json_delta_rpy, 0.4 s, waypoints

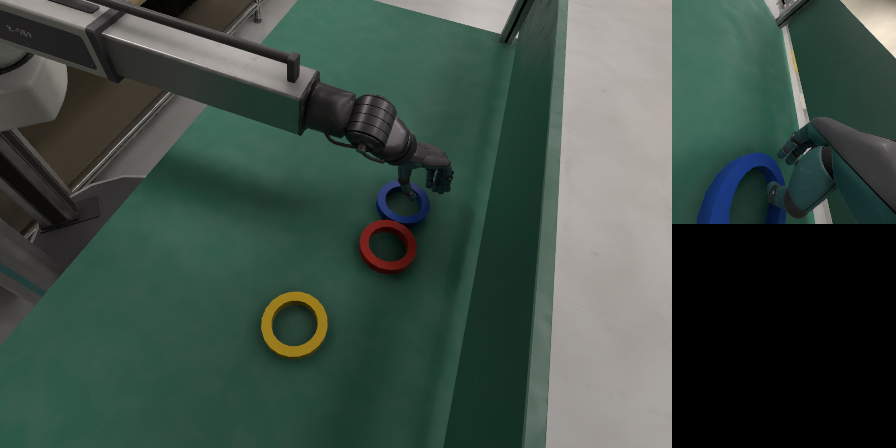R 754 -577 34, 11 -34 -93, 99 15 6, 34, tips 15 23 122, 21 72 123, 4 72 123, -12 73 119, -27 75 107. Camera 365 -909 622, 27 46 -84, 91 -41 7

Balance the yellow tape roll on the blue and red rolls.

{"arm": {"position": {"x": -47.8, "y": -23.3, "z": 41.8}, "grip": 0.44, "thumb": {"thumb_x": 0.1, "thumb_y": -3.4, "thumb_z": -0.1}, "index": {"index_x": 0.0, "index_y": 3.1, "index_z": 0.0}, "middle": {"middle_x": 0.0, "middle_y": 3.0, "middle_z": 0.0}, "ring": {"ring_x": 0.0, "ring_y": 2.6, "ring_z": -0.1}, "little": {"little_x": -0.1, "little_y": 2.9, "little_z": -0.4}}}
